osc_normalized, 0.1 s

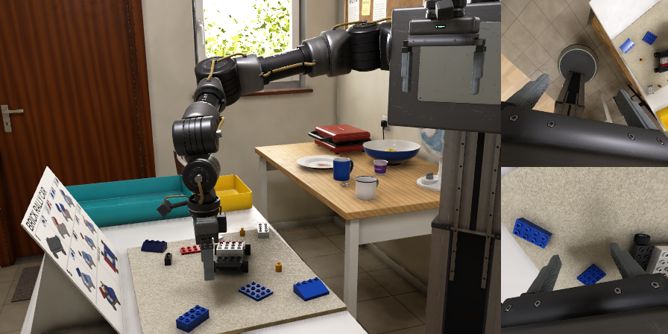R 524 -424 87, -1 0 -100, -71 -70 0, 80. L 316 -15 465, 0 0 -100, 0 -100 0, 110. Base. Camera 1257 219 560, -79 -56 -25, -57 82 -3

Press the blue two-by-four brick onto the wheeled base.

[0.113, 0.050, -0.033, -0.002, -0.008, -0.222, -0.46, 0.000, 0.000, 0.000, 0.000, 0.000, 0.000, -1.00, 0.000, 0.000, 0.000]
